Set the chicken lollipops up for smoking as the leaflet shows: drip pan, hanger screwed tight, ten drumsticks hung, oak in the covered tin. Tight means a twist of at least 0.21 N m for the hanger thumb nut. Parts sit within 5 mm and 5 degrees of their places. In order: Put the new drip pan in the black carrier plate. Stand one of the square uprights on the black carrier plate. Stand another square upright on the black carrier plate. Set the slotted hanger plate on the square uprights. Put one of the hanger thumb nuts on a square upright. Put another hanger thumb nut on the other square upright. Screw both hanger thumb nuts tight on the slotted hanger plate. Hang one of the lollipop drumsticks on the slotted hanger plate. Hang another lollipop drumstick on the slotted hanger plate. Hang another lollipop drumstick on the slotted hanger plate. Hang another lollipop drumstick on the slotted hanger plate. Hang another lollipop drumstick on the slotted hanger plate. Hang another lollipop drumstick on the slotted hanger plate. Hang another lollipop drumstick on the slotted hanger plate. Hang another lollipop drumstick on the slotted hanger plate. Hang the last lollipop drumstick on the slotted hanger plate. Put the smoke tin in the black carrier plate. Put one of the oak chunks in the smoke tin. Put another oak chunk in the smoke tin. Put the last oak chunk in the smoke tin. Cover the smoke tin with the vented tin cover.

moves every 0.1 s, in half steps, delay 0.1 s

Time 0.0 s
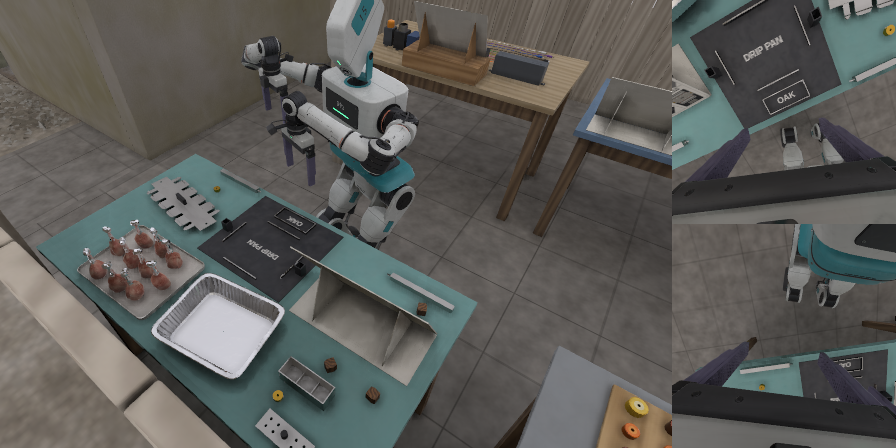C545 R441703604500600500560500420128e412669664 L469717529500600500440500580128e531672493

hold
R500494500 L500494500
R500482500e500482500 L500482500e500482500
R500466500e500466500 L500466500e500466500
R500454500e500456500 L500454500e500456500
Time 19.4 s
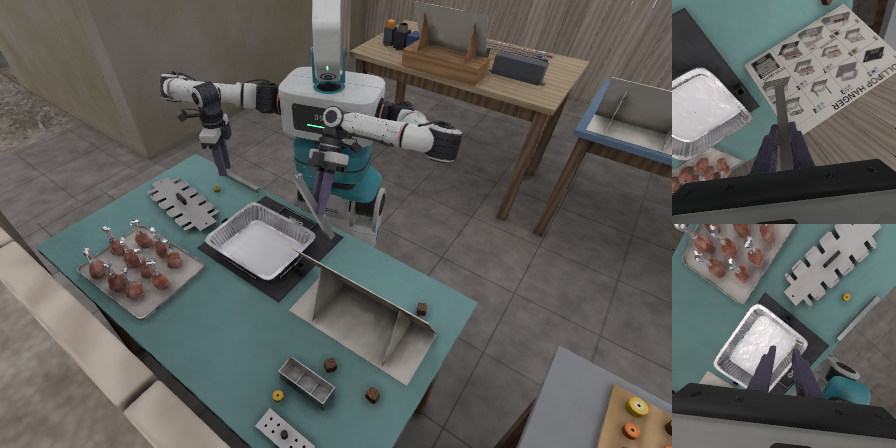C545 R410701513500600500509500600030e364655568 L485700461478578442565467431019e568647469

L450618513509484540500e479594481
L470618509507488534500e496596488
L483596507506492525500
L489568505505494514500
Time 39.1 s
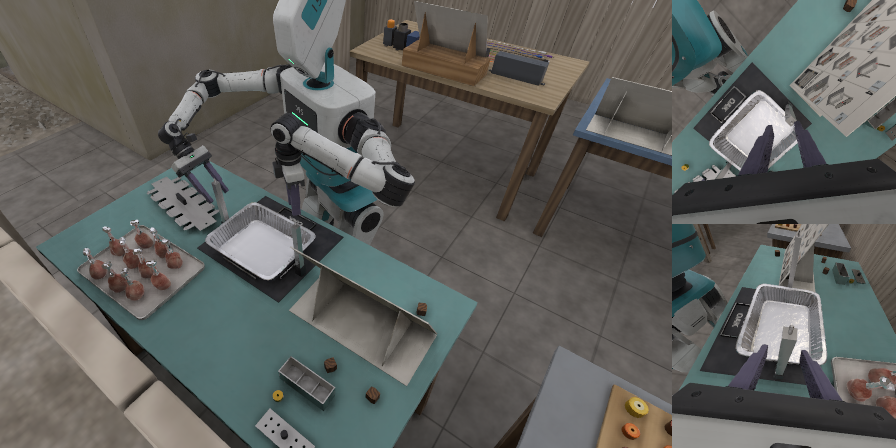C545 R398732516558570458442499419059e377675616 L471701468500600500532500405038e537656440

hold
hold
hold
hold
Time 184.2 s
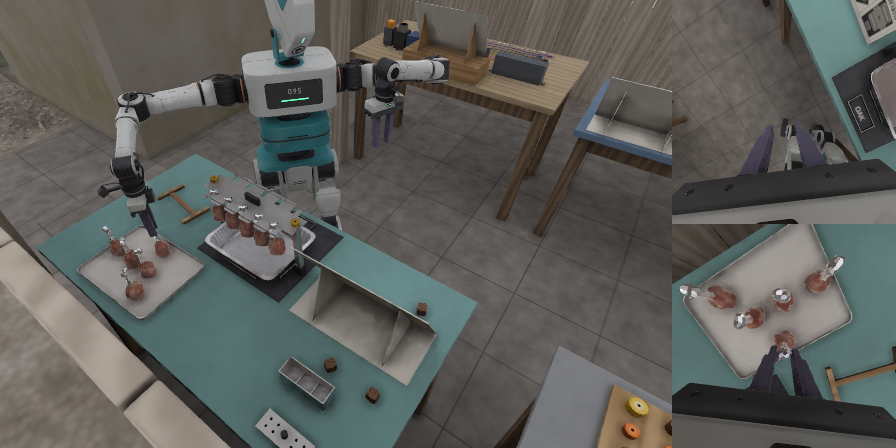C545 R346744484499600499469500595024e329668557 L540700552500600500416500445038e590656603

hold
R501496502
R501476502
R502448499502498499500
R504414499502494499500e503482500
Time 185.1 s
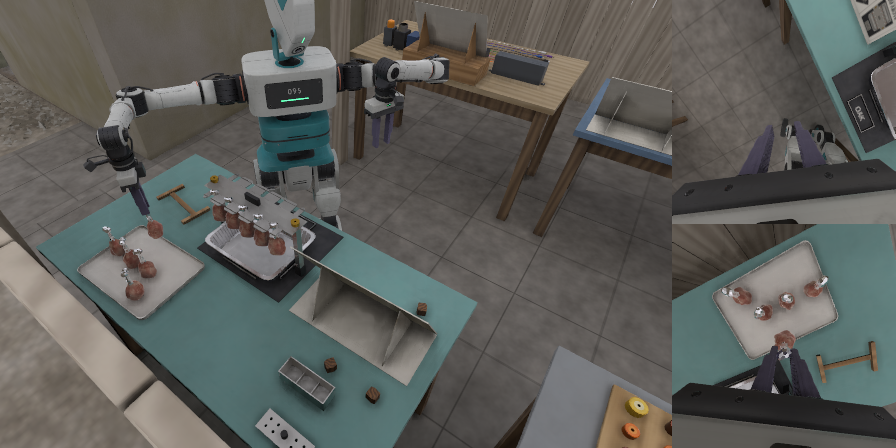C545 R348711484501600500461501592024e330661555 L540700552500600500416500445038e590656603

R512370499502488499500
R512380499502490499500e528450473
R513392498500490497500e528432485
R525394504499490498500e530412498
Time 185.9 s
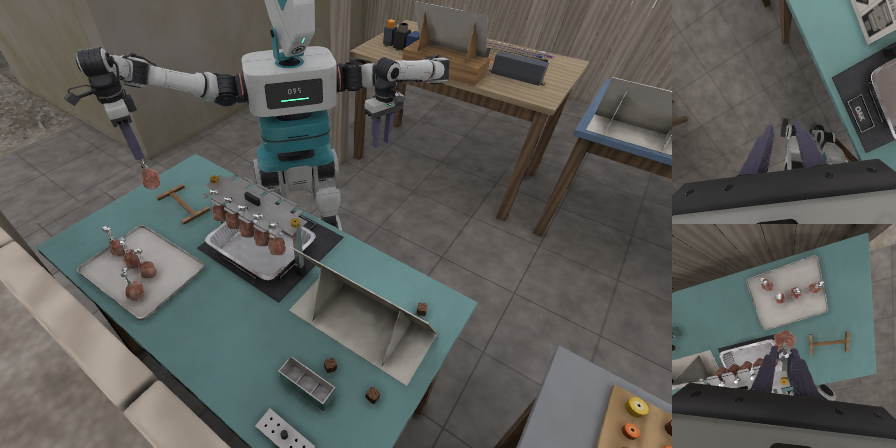C545 R362665487505600499447503585024e342634552 L540700552500600500416500445038e590656603

R619474544497490492500e508478511
R624488545497490492500
R627496545497490492500
R629498541497492492500
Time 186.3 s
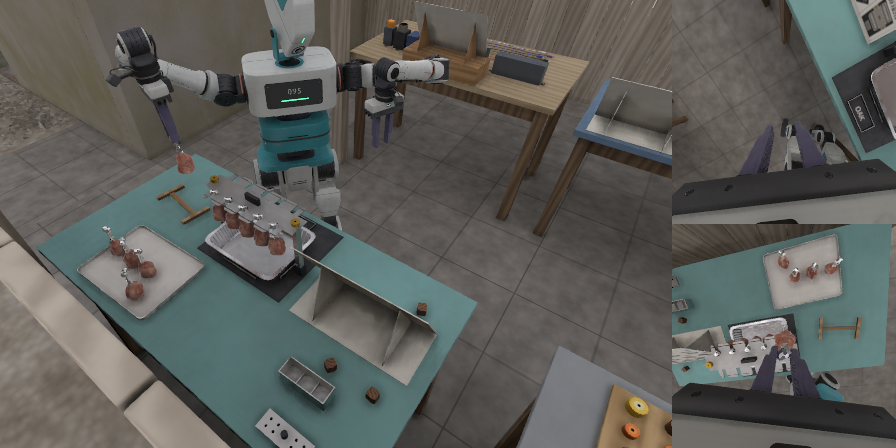C545 R388659497509600497441508580024e345628555 L540700552500600500416500445038e590656603

R631498533498492494500e538468488
R634498521499490496500e557458480
R635500511499492498500e571460472
R635502501499492498500e584464466
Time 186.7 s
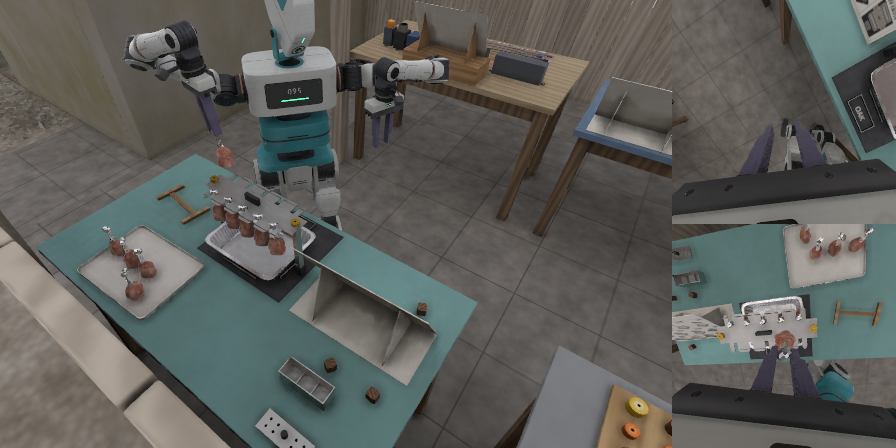C545 R420659504511599496436510576024e358618550 L540700552500600500416500445038e590656603

R634502489500492500500e598466463
R634502482498492501500
R633504477498490504500
R630512477500490503500
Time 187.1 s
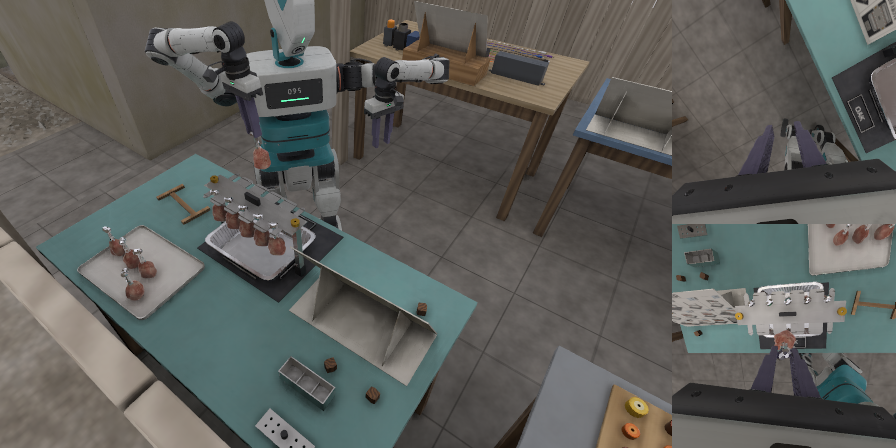C545 R445659501509600497431509572024e375613544 L540700552500600500416500445038e590656603

R629524478500490503500
R617548479498490504500
R598578480498490504500
R570604485501490504500
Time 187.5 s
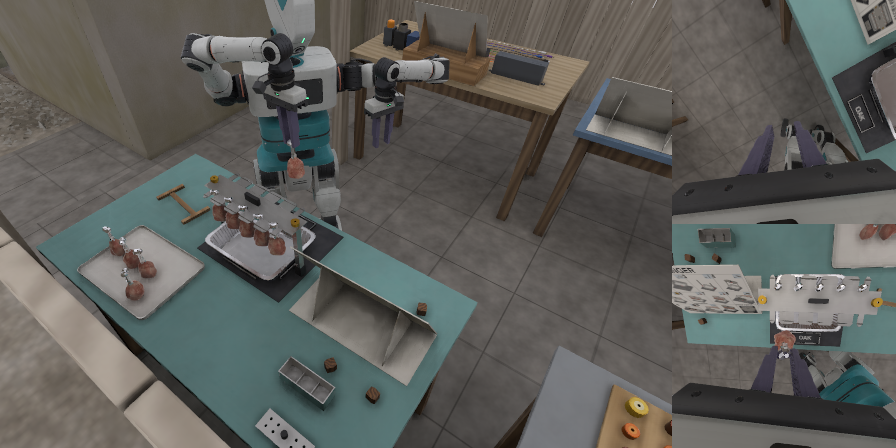C545 R474669497504600497425505566024e407616536 L540700552500600500416500445038e590656603

R539622490502490503500e529540472
R518630495502490503500
R504632499502492503500
R497616500502494503500
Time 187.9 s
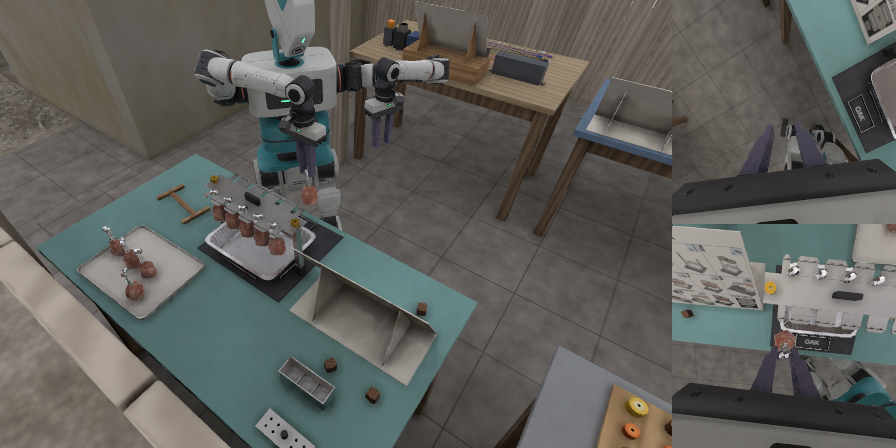C545 R479697496501600499420501561024e411625530 L540700552500600500416500445038e590656603

R494590495501494502500
R490556485
R482526474
R480508475
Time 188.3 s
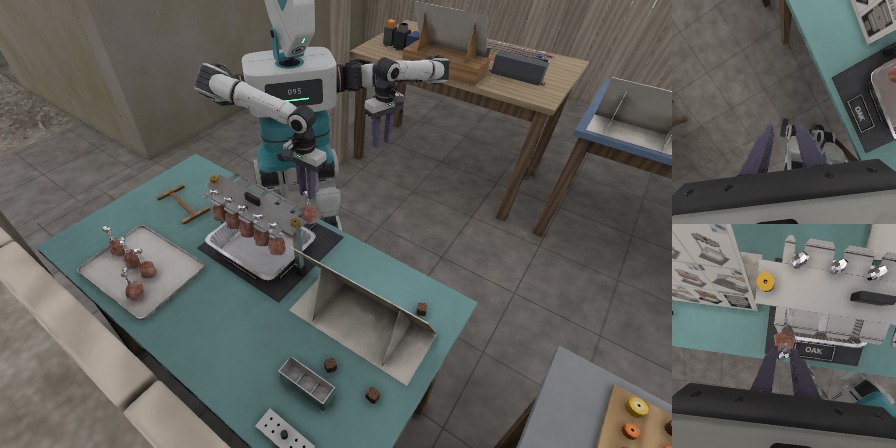C545 R477711492500600500419500558024e410631526 L540700552500600500416500445038e590656603

R488500486
hold
hold
hold
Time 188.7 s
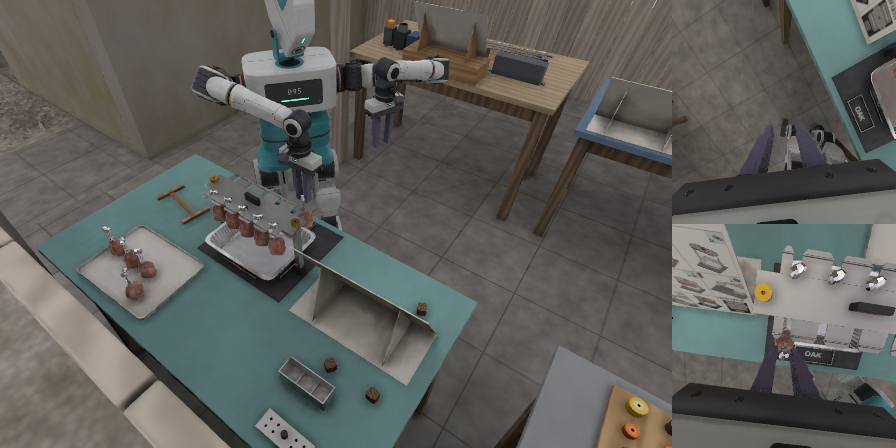C545 R475711491500600500419500558024e409632525 L540700552500600500416500445038e590656603

hold
R494500487
R484498474503500500500
R475498464
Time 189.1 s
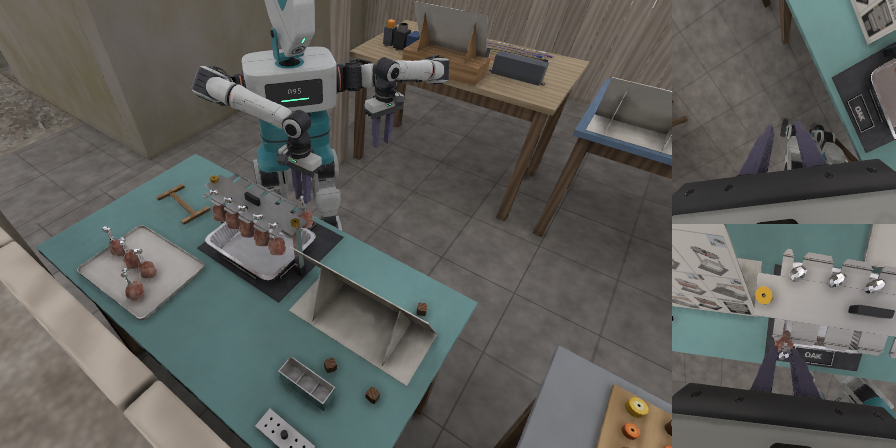C545 R474711488500600500419500558024e409633525 L540700552500600500416500445038e590656603

R471500459
R472502461
R478504469
R487510482
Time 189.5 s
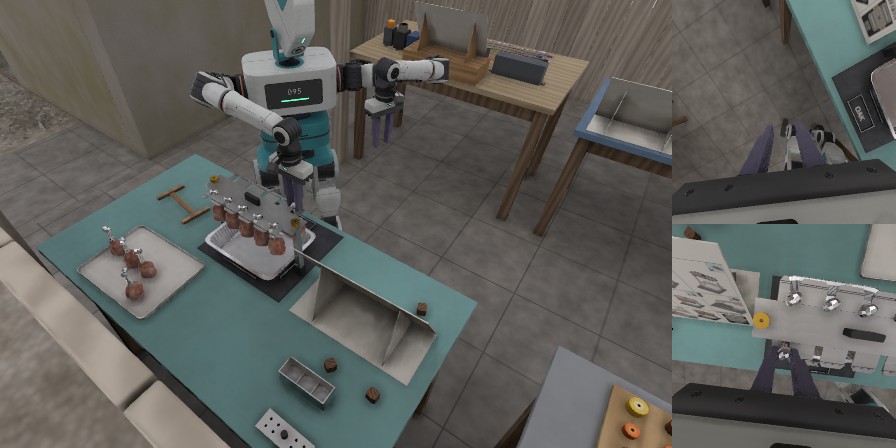C545 R468711481500600501419499559024e408635523 L540700552500600500416500445038e590656603

R494516492
R499512498
hold
hold
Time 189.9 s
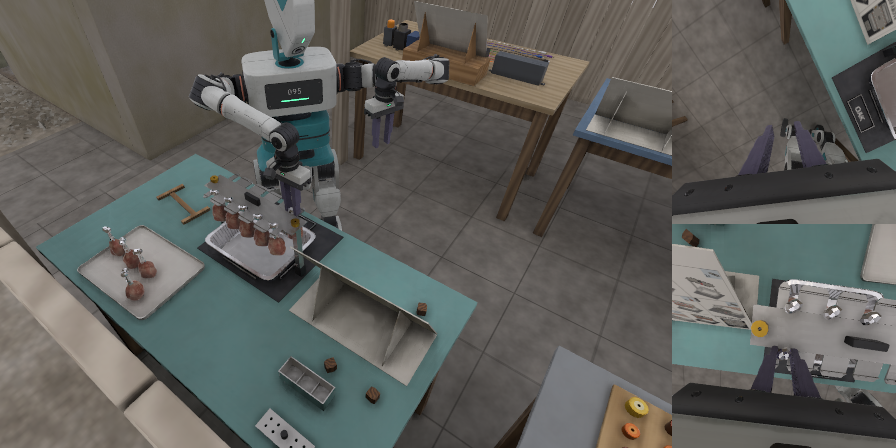C545 R467714479500600501419499558024e407637522 L540700552500600500416500445038e590656603

hold
R500500500500500500515
hold
hold
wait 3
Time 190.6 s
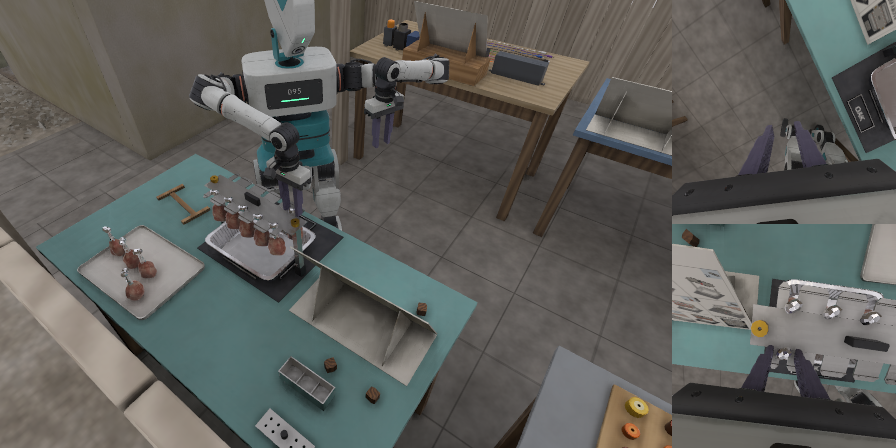C545 R467714479500600501419500558039e407637522 L540700552500600500416500445038e590656603

R500488500
R500466500
R493450500500502500500
R477444499500508500500
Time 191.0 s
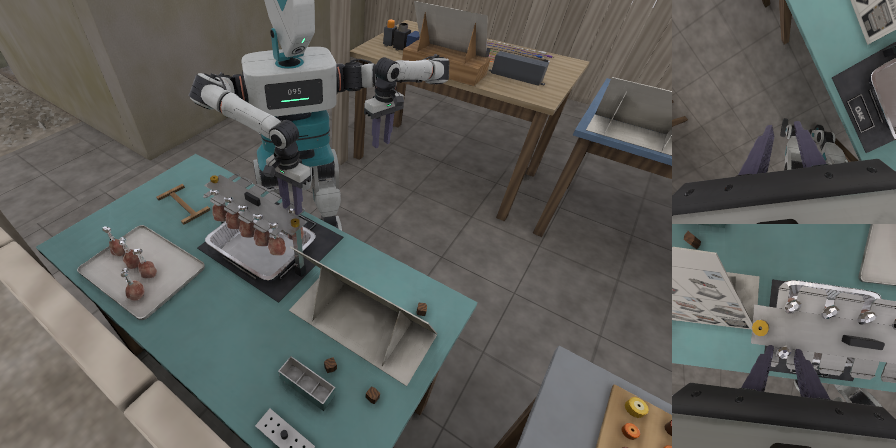C545 R467709479500600501419499559039e407634523 L540700552500600500416500445038e590656603

R446452496500516500500
R409466496500524500500e424466517
R382478495500528500500
R373488496500528500500
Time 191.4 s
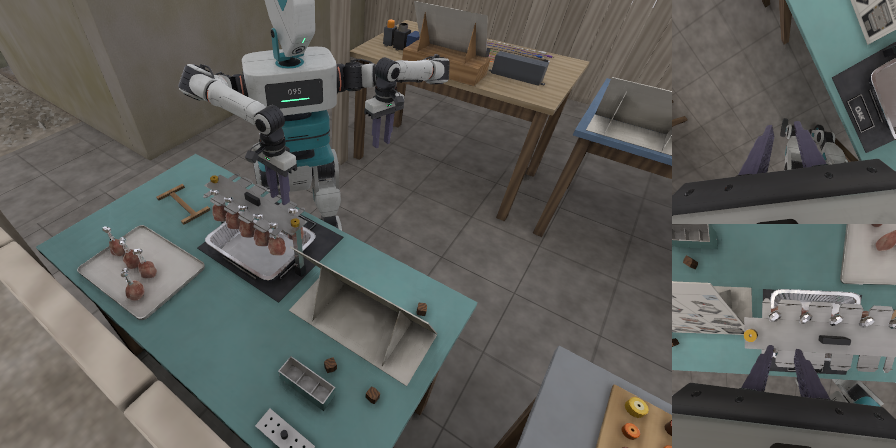C545 R455700478500600500426500567039e397629526 L540700552500600500416500445038e590656603

R372496495501530502500e395510518
R372500495501530502500e397526516
R371502493501530502500e403530522
R371500493501530502500
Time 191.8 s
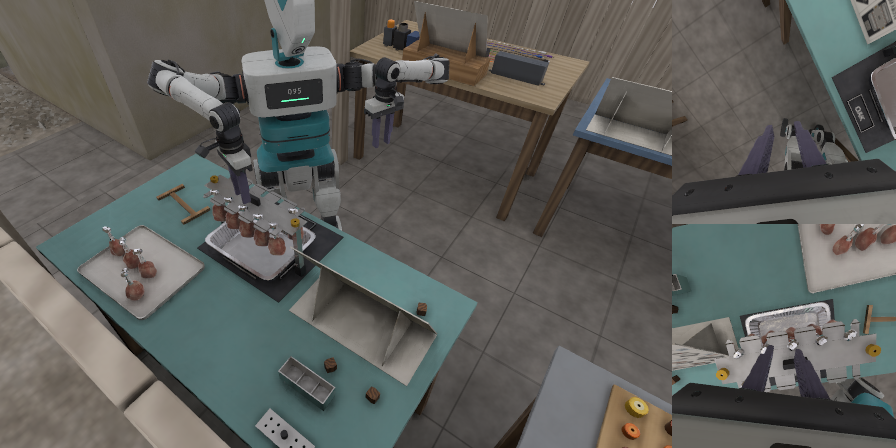C545 R427699477500600500443500582039e374630530 L540700552500600500416500445038e590656603

R372498495501528502500
R372500495501528502500e426534530
R370500496501530502500
R369502494501530502500
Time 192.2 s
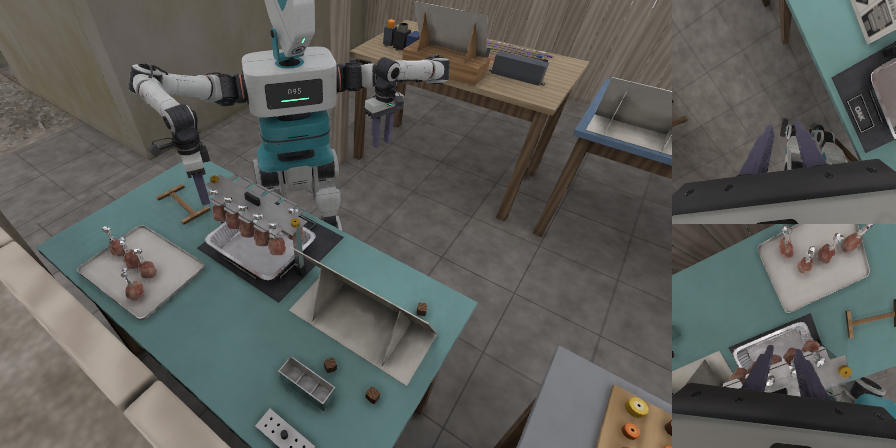C545 R399699476501600500463500593039e355636537 L540700552500600500416500445038e590656603

R371500493498530501500
R372500495500530503500
R372500495501530502500
R371502493501530502500
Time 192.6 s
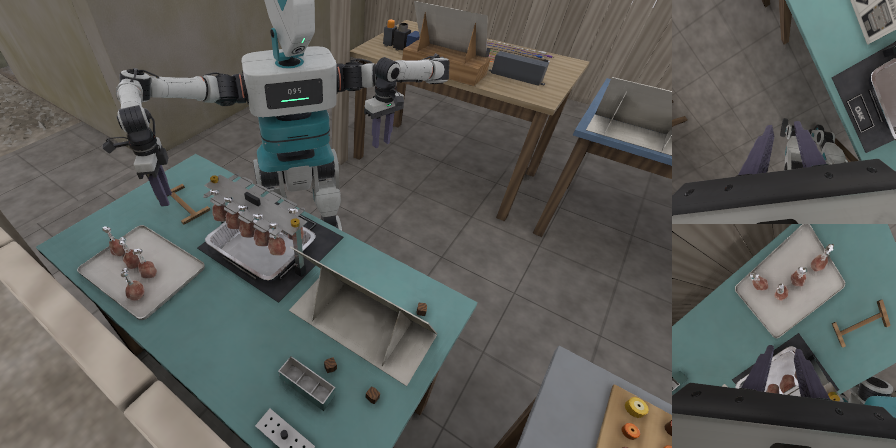C545 R366699475501600500488500599039e342644545 L540700552500600500416500445038e590656603

R373512494500530503500
R376528494500530503500
R388552493500530503500
R407580492498528501500
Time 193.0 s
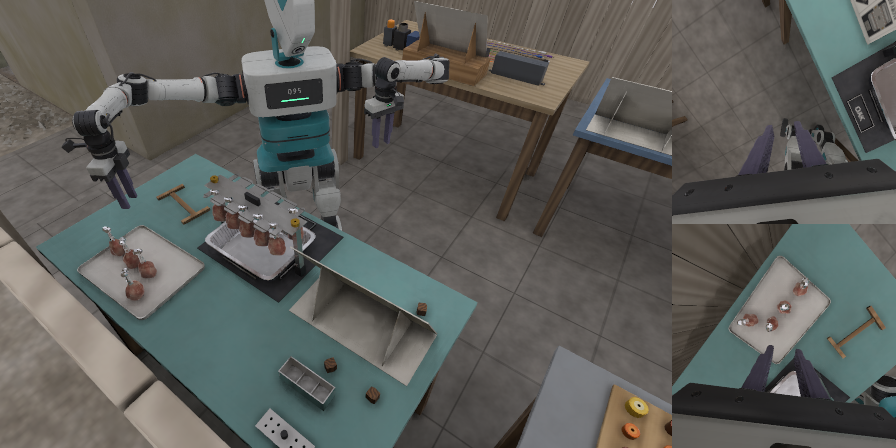C545 R342702473501600500509500600039e339648547 L540700552500600500416500445038e590656603

R431600495498526501500e486546498
R453610496500522503500e489550498
R473602497500518503500e493542497
R489576498498512501500e494530499
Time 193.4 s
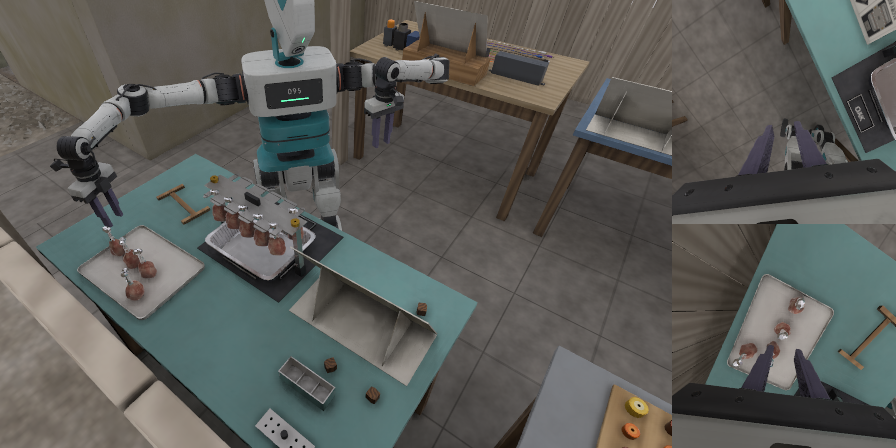C545 R326722473500600501528499596039e337657547 L540700552500600500416500445038e590656603

R497544500
R499518498498502501500
hold
R502498499500500500500
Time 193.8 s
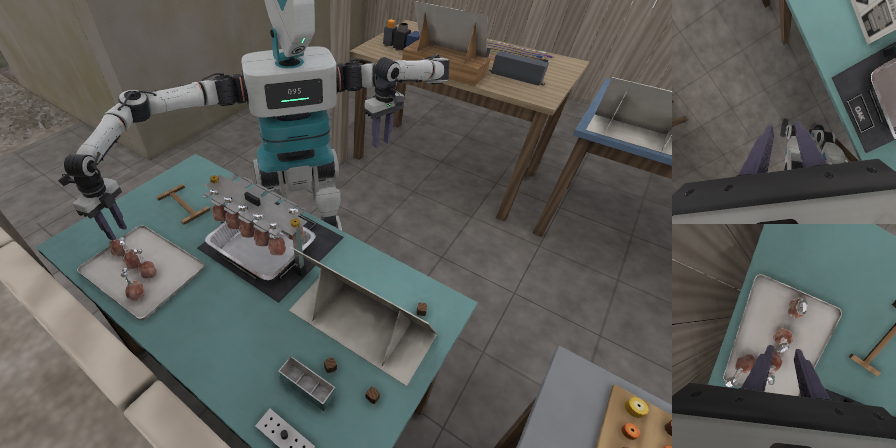C545 R324734473500600500534500594039e336661546 L540700552500600500416500445038e590656603

hold
hold
hold
R502522499
